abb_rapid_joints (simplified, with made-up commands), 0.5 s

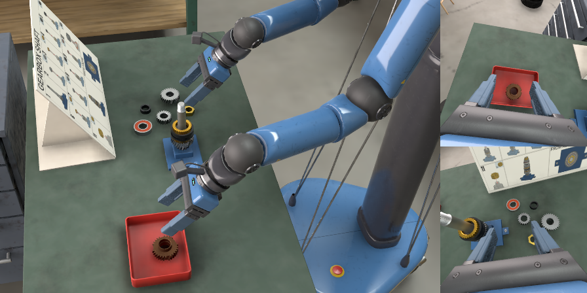R joints -28 1 96 -22 -60 -146, 549 -43 121, 67 0 -74, -1 -100 0, 69. L joints 21 17 81 18 -60 153, 663 371 157, 67 -4 -74, -6 -100 0, 68. Torso joints 845. Base. Camera 740 1129 1155, -16 -67 -72, -98 21 3
T_ROB_R: MoveAbsJ [-28.4,1.0,95.6,-21.7,-59.9,-146.4], v10, fine, tool0;
T_ROB_R: g_MoveTo 68.8;
T_ROB_L: MoveAbsJ [20.7,17.4,80.9,18.3,-60.2,152.5], v10, fine, tool0;
T_ROB_L: g_MoveTo 68.1;
Set_torso [845.0];
Set_base [0.0,0.0,0.0];

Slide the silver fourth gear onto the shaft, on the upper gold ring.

T_ROB_R: MoveAbsJ [-15.3,0.2,89.9,-17.7,-51.1,-152.8], v300, fine, tool0;
T_ROB_L: MoveAbsJ [20.7,17.4,80.9,18.3,-60.1,152.5], v10, fine, tool0;
